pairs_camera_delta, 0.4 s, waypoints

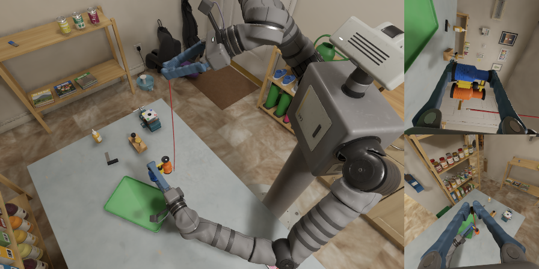R -86 -163 605, -88 26 41, 4 -80 59, 8. L -192 151 947, -59 -66 47, 2 -60 -80, 91. Camera 1003, 2 -60 -80

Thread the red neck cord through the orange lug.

R: position x=+0 y=+0 z=+0 grip=+1 | L: position x=+1 y=-1 z=+1 rotation rx=+0.1 ry=+0.1 rz=+0.2 grip=-9
